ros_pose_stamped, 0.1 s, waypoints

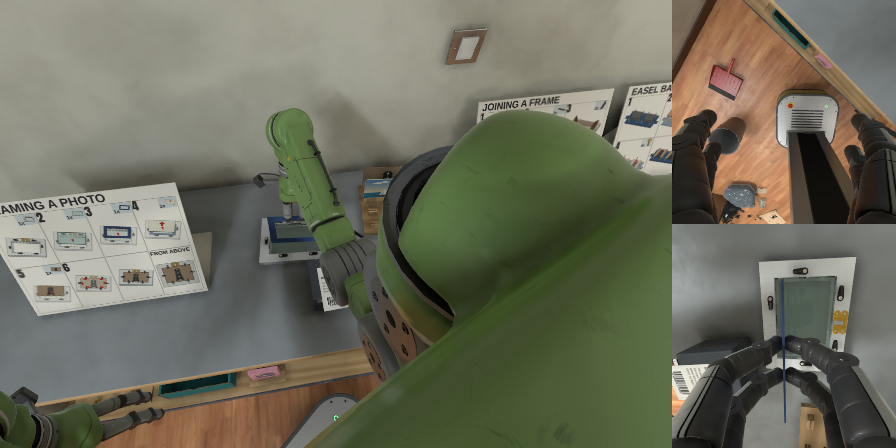R 482 -353 139, -6 12 -99, 72 -68 -13, 0, tips 18 -7 146, 18 7 147, -18 7 146, -18 -7 146. L 346 176 205, 0 0 -100, 0 -100 0, 126, tips 18 74 147, 18 -74 147, -18 -74 147, -18 74 147. Base. Head -48 55. Camera 81 -54 807, 38 -43 -82, -75 -67 0
right_pose: {position: {x: 0.4822, y: -0.3528, z: 0.1387}, orientation: {x: -0.917, y: -0.394, z: 0.006, w: 0.066}}
right_gripper: {position: 0.0000}
right_thumb: {thumb_x: 0.0184, thumb_y: -0.0065, thumb_z: 0.1464}
right_index: {index_x: 0.0184, index_y: 0.0067, index_z: 0.1466}
right_middle: {middle_x: -0.0184, middle_y: 0.0065, middle_z: 0.1459}
right_ring: {ring_x: -0.0184, ring_y: -0.0069, ring_z: 0.1457}
left_pose: {position: {x: 0.3461, y: 0.1765, z: 0.2054}, orientation: {x: -1.000, y: 0.000, z: 0.001, w: 0.000}}
left_gripper: {position: 0.1261}
left_thumb: {thumb_x: 0.0184, thumb_y: 0.0740, thumb_z: 0.1466}
left_index: {index_x: 0.0184, index_y: -0.0741, index_z: 0.1465}
left_middle: {middle_x: -0.0184, middle_y: -0.0741, middle_z: 0.1465}
left_ring: {ring_x: -0.0184, ring_y: 0.0741, ring_z: 0.1465}
base: {forward: 0.0000, left: 0.0000, turn_left: 0.000}
head: {pan: -0.841, tilt: 0.957}

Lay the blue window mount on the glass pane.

right_pose: {position: {x: 0.4888, y: -0.3398, z: 0.1237}, orientation: {x: -0.914, y: -0.392, z: 0.014, w: 0.103}}
right_gripper: {position: 0.0003}
right_thumb: {thumb_x: 0.0184, thumb_y: 0.0026, thumb_z: 0.1425}
right_index: {index_x: 0.0184, index_y: -0.0075, index_z: 0.1401}
right_middle: {middle_x: -0.0184, middle_y: -0.0051, middle_z: 0.1405}
right_ring: {ring_x: -0.0184, ring_y: 0.0049, ring_z: 0.1403}
left_pose: {position: {x: 0.3460, y: 0.1754, z: 0.2056}, orientation: {x: -1.000, y: 0.000, z: 0.000, w: 0.000}}
base: {forward: -0.0001, left: 0.0000, turn_left: 0.000}
head: {pan: -0.839, tilt: 0.957}
